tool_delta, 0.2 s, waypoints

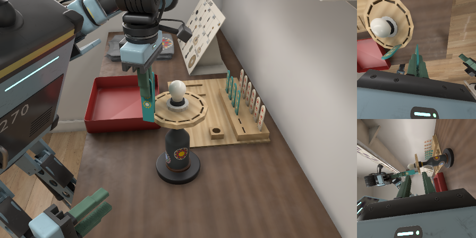R -146 466 353, 61 1 79, 0 100 -1, 30. L -74 353 568, 0 100 1, -28 0 -96, 3. Base. Camera 695, 0 61 79, 100 1 0

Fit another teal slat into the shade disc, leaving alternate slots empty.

R500500500 L533492505500501500497 B500500500
